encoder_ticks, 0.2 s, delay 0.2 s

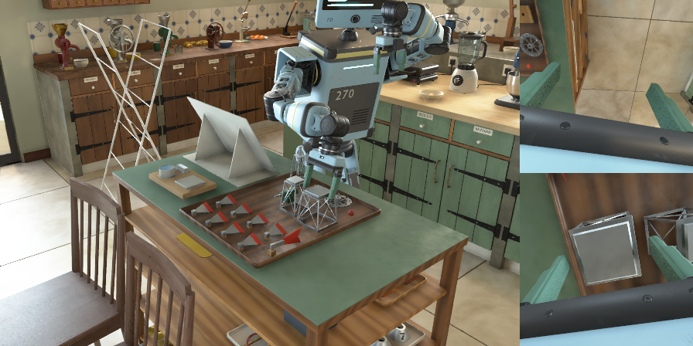R joints 89 48 -73 58 -116 92 -93, 578 -512 1006, 5 -26 -96, -98 -20 1, 102. L joints 124 -2 -69 77 -70 113 -93, 361 -65 1305, 0 0 -100, 0 100 0, 110. Torso joints 502. Base. Camera 1770 -1369 1692, -81 44 -40, 48 88 -1
3064,2589,1213,2710,725,3093,994,102,3463,2026,1259,2923,1248,3334,993,110,502,0,0,2048

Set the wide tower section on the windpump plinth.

3052,2585,1210,2696,723,3073,989,102,3463,2026,1259,2924,1248,3334,993,110,502,0,0,2048
